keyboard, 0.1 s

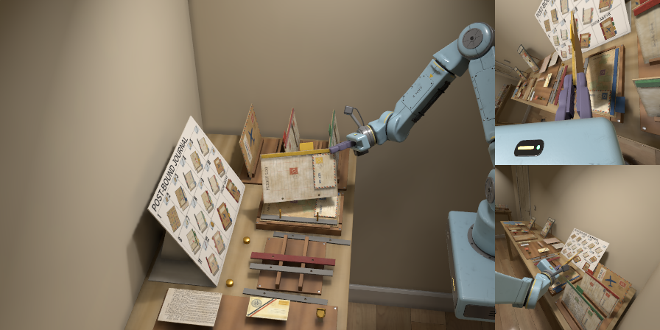R 192 1061 1443, -95 18 -27, -15 50 85, 5. Base. Camera 1240, -3 61 79, 100 5 0

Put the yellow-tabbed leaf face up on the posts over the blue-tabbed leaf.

> d1 f7 w2 k7 e2 x5
